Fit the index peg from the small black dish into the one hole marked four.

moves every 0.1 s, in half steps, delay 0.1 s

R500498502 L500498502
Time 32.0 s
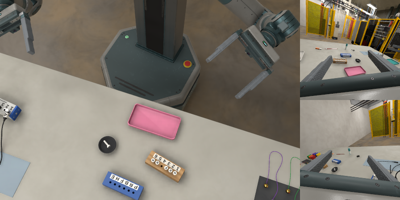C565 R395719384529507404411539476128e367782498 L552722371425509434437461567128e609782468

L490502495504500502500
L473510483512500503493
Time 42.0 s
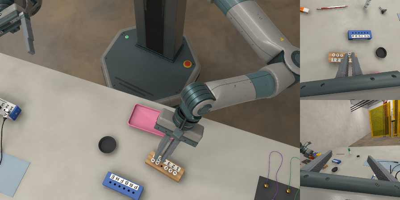C565 R395719384529507405411539476128e367782498 L506757320464586464410478538011e603722382

L510510497463518484500
L504506500471514488500
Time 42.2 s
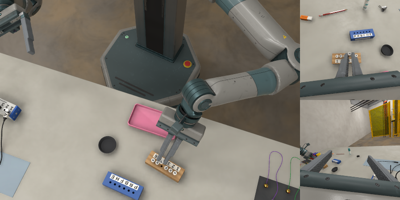C565 R395719384529507405411539476128e367782498 L507759319466582455412488546011e606722384

hold
L500500502492504496500
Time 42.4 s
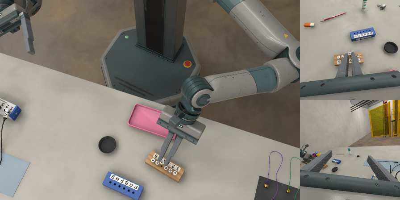C565 R395719384529507405411539476128e367782498 L508760319467579449414496550011e608722385

hold
hold
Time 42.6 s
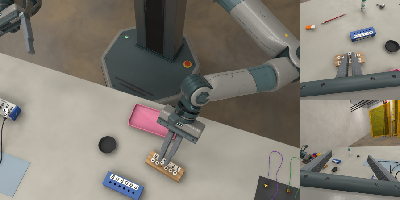C565 R395719384529507405411539476128e367782498 L508760319467578447415499552011e608722386

hold
L498506502
L498514500
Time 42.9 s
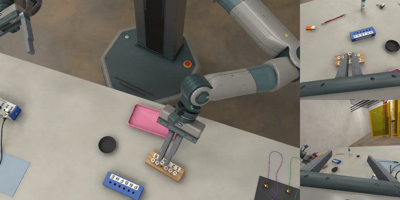C565 R395719384529507405411539476128e367782498 L508760319467578447415499552011e608722386

L496518500
L498518502
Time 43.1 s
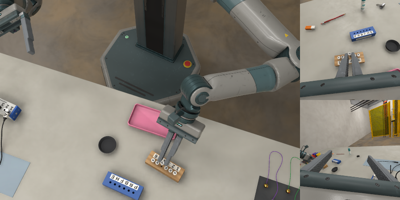C565 R395719384529507404411539476128e367782498 L508761319467578447415499552011e608723386

L498514502
L500512502
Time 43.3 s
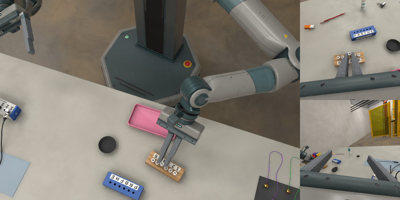C565 R395719384529507404411539476128e367782498 L508764319467578447415499552011e608724386

L500510502
L500512502
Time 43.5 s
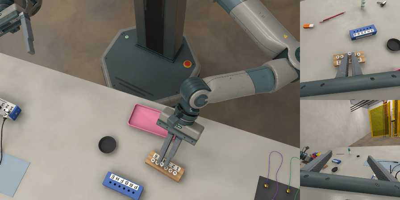C565 R395719384529507404411539476128e367782498 L508765319467578447415499552011e608724386

hold
hold
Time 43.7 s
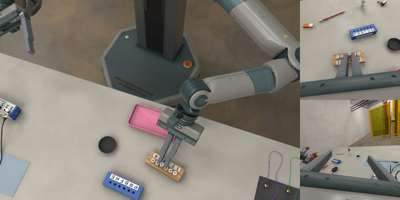C565 R395719384529507404411539476128e367782498 L508765319467578447415499552011e608724386

hold
L498498504
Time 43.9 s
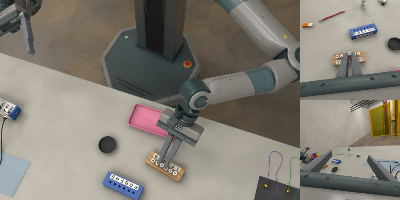C565 R395719384529507404411539476128e367782498 L508766319467578447415499552011e608724387

hold
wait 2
L500498502500500498509
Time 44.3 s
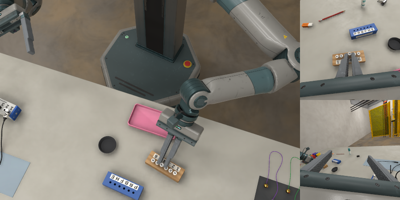C565 R395719384529507404411539476128e367782498 L508766319467578447415499552011e608725386

hold
hold
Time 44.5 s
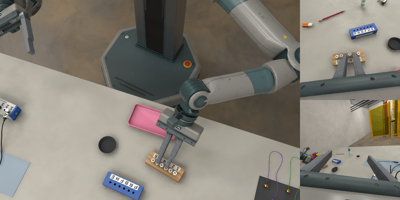C565 R395719384529507404411539476128e367782498 L508766319467578447415500552020e608725386

hold
L500494502
